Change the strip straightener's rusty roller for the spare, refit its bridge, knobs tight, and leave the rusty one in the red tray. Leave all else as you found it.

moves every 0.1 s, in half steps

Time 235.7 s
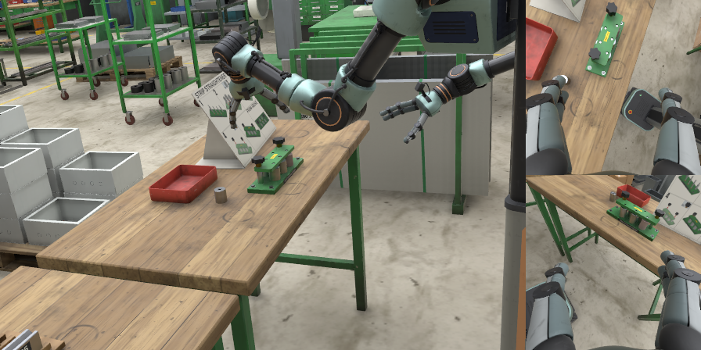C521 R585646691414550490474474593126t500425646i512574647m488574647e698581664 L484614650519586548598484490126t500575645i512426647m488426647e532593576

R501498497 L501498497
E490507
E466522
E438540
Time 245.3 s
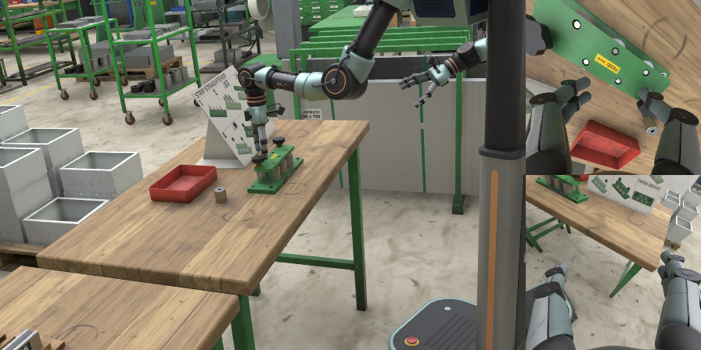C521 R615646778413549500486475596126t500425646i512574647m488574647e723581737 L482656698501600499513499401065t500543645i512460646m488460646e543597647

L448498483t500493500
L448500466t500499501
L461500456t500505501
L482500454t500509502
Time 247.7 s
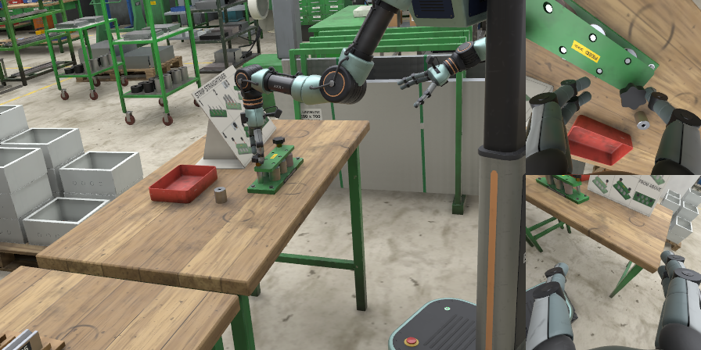C521 R614645777413550500486474596126t500425646i512574647m488574647e723581737 L481655690500600499512499401076t500553645i512460646m488460646e542597641

L526496542t500492500
L501498536t500490501
L480500523t500489501
L462498507t500489500
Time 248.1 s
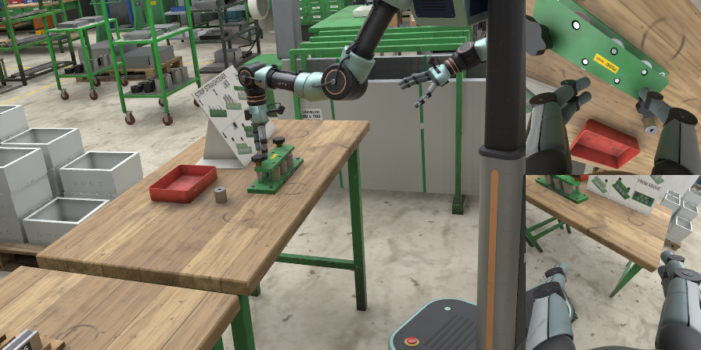C521 R615646778413549500486475596126t500425646i512574647m488574647e723581737 L482655697501600499513499401066t500543646i512460646m488460646e543597647

L450498490t500491500
L446498472
L458500459t500504500
L478500456t500508500
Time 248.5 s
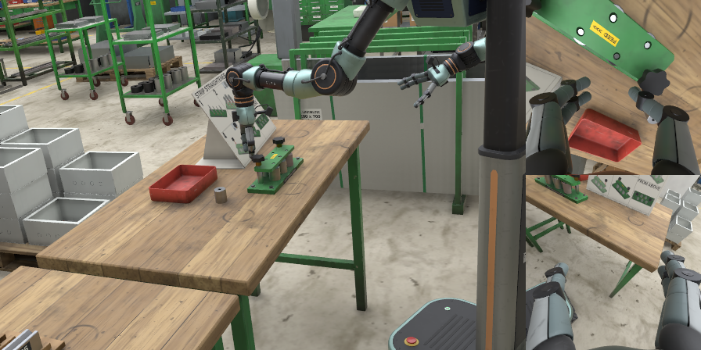C521 R614646778413550500486475596126t500425646i512574647m488574647e723581737 L472655694500600500513500401053t500530645i512460646m488460646e537594647

L500500457t500511501
L524500468t500513501
L540500477t500514501
L548502466t500512500
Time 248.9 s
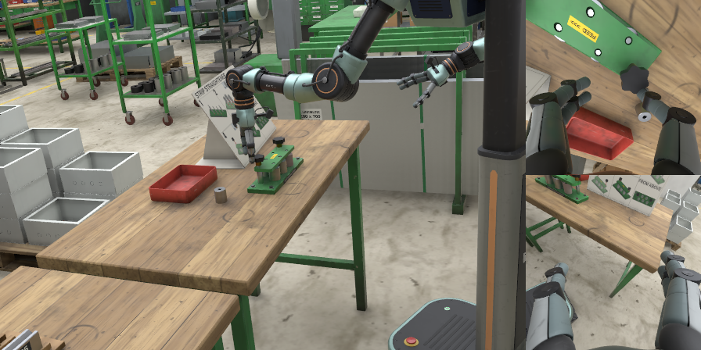C521 R613646777413550500486474596126t500425646i512574647m488574647e723581737 L474655687500600499512500401068t500545646i512460646m488460646e538595641

L545500457t500506500
L525496464t500501500
Lt500496500
Lt500494500
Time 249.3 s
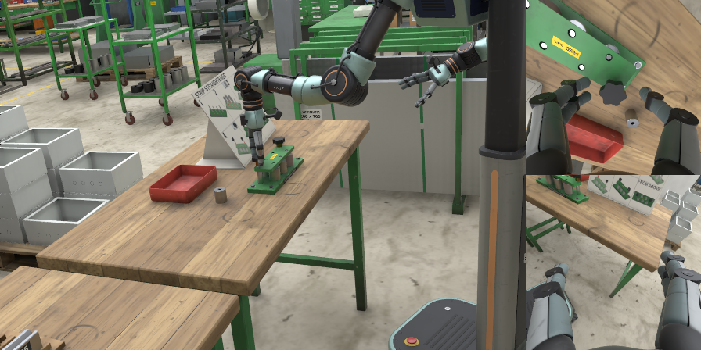C521 R615646778413549500486474596126t500425646i512574647m488574647e723581737 L479655682500600500512500401068t500545645i512460646m488460646e541596633

hold
hold
hold
L504496495
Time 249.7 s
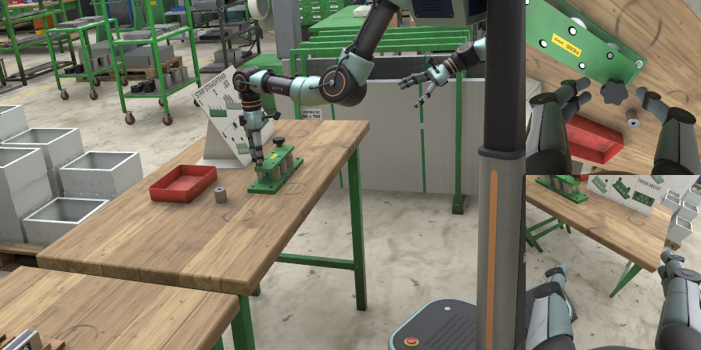C521 R614646778413550500486474596126t500425646i512574647m488574647e723581737 L479655682500600500513500401064t500542645i512460646m488460646e541596633

hold
hold
hold
L500500500500486500500t500496500i500504500m500504500
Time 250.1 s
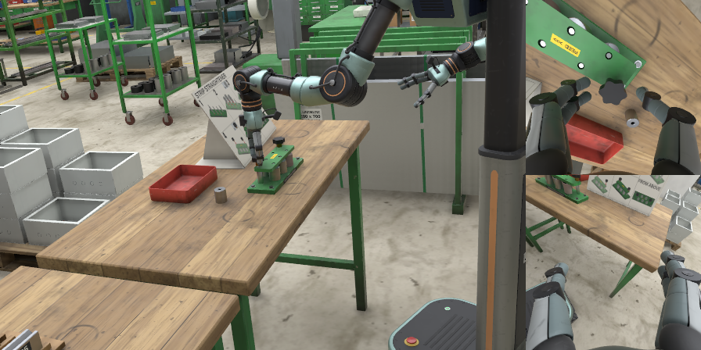C521 R614646778413550500486475596126t500425646i512574647m488574647e723581737 L479655682500600500513500401064t500542645i512460646m488460646e541596633

L501500498500474500500t500495500i500505500m500505500
L502498497502466501500t500495500i500505500m500505500
L502498497502466501500t500495500i500505500m500505500
L501498498500466500500t500495500i500505500m500505500
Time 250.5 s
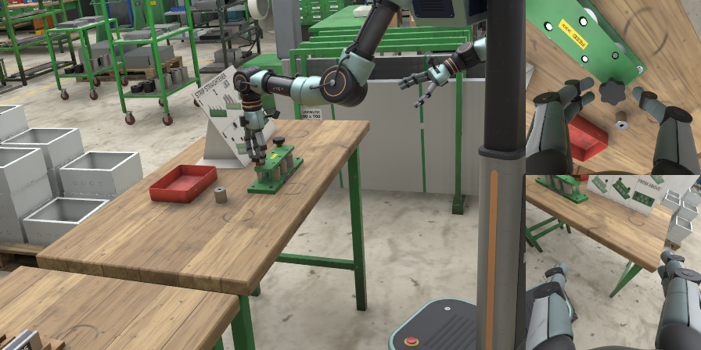C521 R614646778413550500486474596126t500425646i512574647m488574647e723581737 L479655682500600500536500407053t500535645i512466647m488466647e541596632

L501498498500468500500t500495500i500505500m500505500
L501498498500466500500t500495500i500505500m500505500
L501498498500466500500t500495500i500505500m500505500
L501498498500466500500t500495500i500505500m500505500
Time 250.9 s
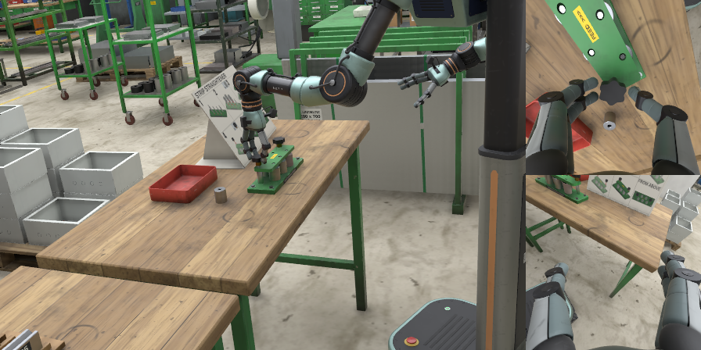C521 R614646778413550500486474596126t500425646i512574647m488574647e723581737 L479655682500600500558500418041t500530646i512471647m488471647e541596632

L501498498500462500500t500495500i500505500m500505500
L501498498500436500500t500495500i500505500m500505500
L501498498500406500500t500495500i500505500m500505500
L501498498500388500500t500499500i500505500m500500499
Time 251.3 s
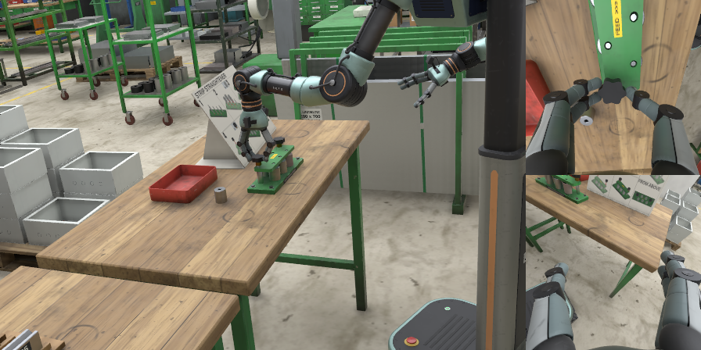C521 R614646778413550500486474596126t500425646i512574647m488574647e723581737 L479655682500600500591500458032t500525646i512476647m488476647e541596632

L501498498500384500500t500499500i500501500m500501500
L501498498500384500500t500493498i500504499m500505499
L501500498500382500500t500488496i500507497m500508498
L501498498499386502500t500490497i500506498m500507498
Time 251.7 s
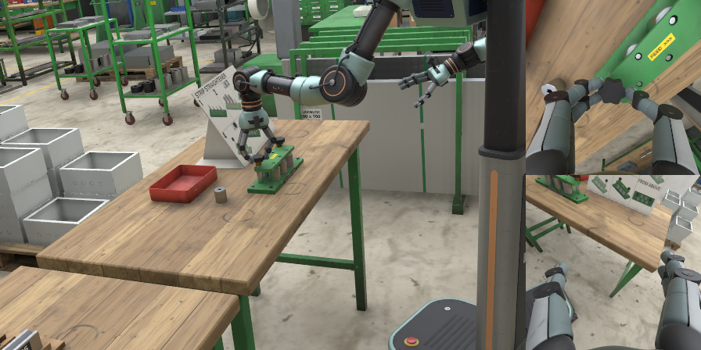C521 R614646778413550500486475596126t500425646i512574647m488574647e723581737 L479655682500600500596500528031t500525646i512477647m488477646e541596632

L502496497499382502500t500490497i500507498m500507498
L502494497500384500500t500489497i500508498
L502492497500384500500t500488496i500509498m500508498
L502492497500382500500t500486495i500510497m500510497
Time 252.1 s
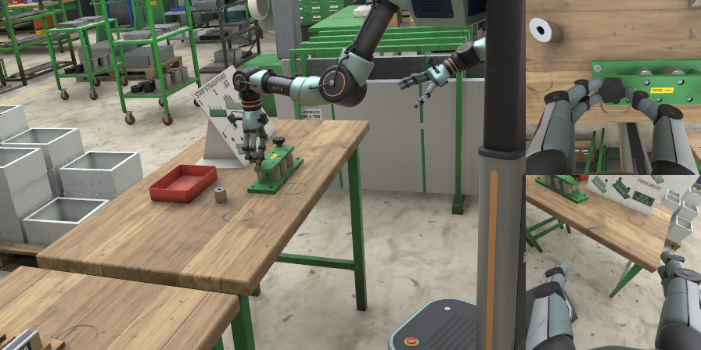C521 R614646778413550500486475596126t500425646i512574647m488574647e723581737 L479655682500600500535500594030t500524645i512477647m488477646e541596632

L502490497500384500500
L502490497500382500500i500510497
L502494497500390500500
L502496497500428500500
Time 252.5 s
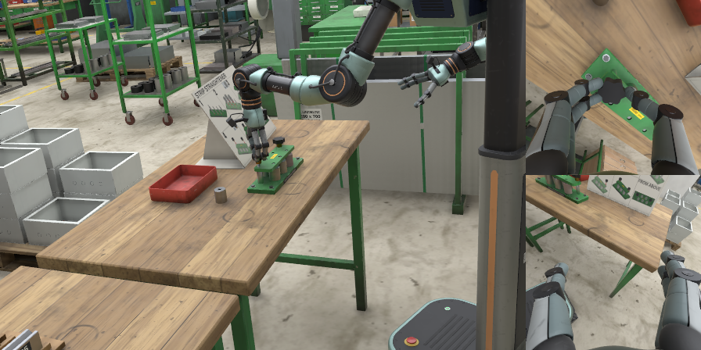C521 R614646778413550500486474596126t500425646i512574647m488574647e723581737 L479653682500600500458500591029t500524645i512478646m488477646e541596632

L502498497498470499500
hold
L504498498500500500500
hold
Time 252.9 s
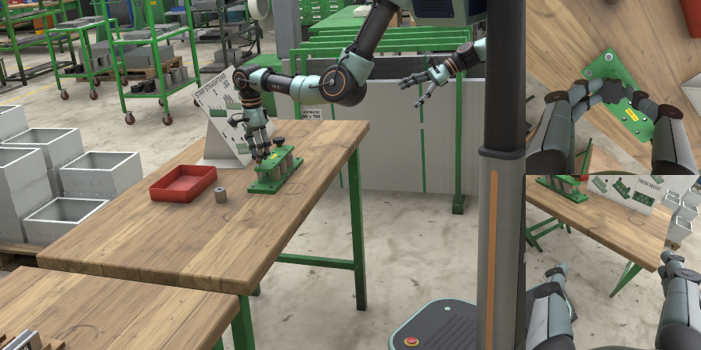C521 R614646778413550500486475596126t500425646i512574647m488574647e723581737 L479653682500600500453500588029t500524645i512478646m488477646e541596632

hold
L500486497
L499472494500506500500
L498468476500528500500
